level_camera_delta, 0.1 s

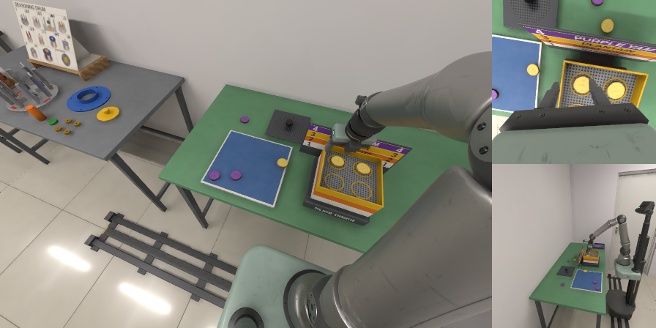R 309 500 404, 3 96 27, 99 0 -12, 58. Base. Camera 687, 0 83 56, 100 0 0

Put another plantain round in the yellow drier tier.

R466497513488511502500 B500500500
